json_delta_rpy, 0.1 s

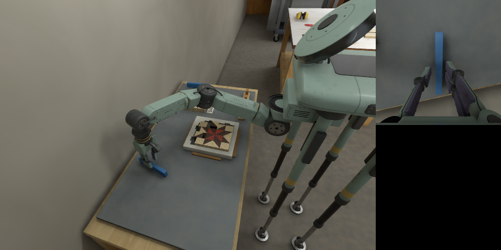R 752 324 926, -1 -1 -100, 29 96 -1, 32. Base. Camera 370 783 1647, 27 -68 -68, -95 -31 -7

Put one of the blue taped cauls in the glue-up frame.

{"arm": {"position": {"x": -0.1, "y": 0.3, "z": -0.1}}}
